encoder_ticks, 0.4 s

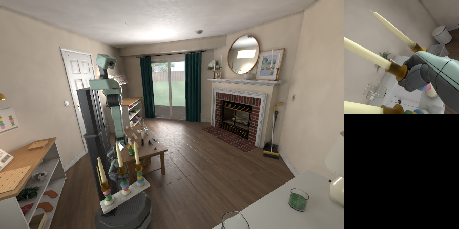R joints 85 -11 117 36 -34 62, 249 -516 262, 88 -47 -9, -48 -85 -22, 0, tips 18 52 146, 29 68 149, 8 66 147, -14 52 67. Torso joints 685. Base. Camera 490 -1269 853, 7 96 -29, 100 -8 -4
3014,1924,3383,2458,1656,2753,0,18,52,146,29,68,149,8,66,147,-14,52,67,685,0,0,2048

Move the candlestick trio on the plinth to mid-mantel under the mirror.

3015,1924,3395,2444,1643,2761,0,21,65,141,29,61,146,7,60,145,-14,52,67,685,15,0,2048
